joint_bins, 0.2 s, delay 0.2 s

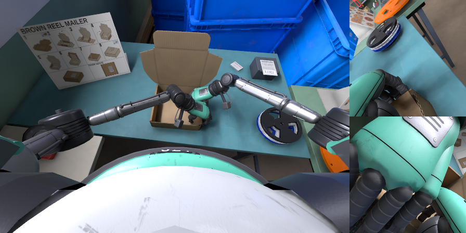R joints 39 41 -66 83 90 -52 -66, 414 -112 28, -1 1 -100, 4 100 1, 48, tips 15 17 125, 21 81 125, 4 79 126, -12 79 122, -28 79 109. L joints 38 18 -74 89 64 -52 -38, 322 -112 50, 0 -4 -100, 9 100 -4, 41, tips 15 -17 125, 21 -73 125, 4 -73 125, -13 -74 121, -27 -75 109. Torso joints 389. Base. Head 0 63. Camera 69 0 626, 44 0 -90, 0 -100 0

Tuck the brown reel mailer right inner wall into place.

128 128 128 128 128 128 128 161 128 128 128 128 128 128 128 128 128 128 128 128 128 129 128 127 127 127 126 128 129 127 93 128 128 129 128 130 128 128 130 128 128 130 128 128 130 128 128 128 128 128 128 128
